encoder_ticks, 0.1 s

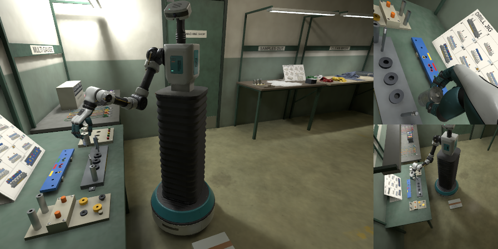R joints 26 10 89 1 -79 13, 569 -319 135, -1 0 -100, 97 -25 -1, 27, tips 15 25 124, 23 67 125, 6 67 125, -10 42 56, -22 42 51. Torso joints 460. Base. Camera 1219 489 555, -87 -32 -38, -35 94 0
2346,2161,3060,2063,1145,2196,27,15,25,124,23,67,125,6,67,125,-10,42,56,-22,42,51,460,0,0,2048

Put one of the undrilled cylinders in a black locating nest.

2412,2069,2970,1971,1171,2198,12,19,58,111,21,49,119,5,50,118,-10,42,57,-21,41,51,460,0,0,2048
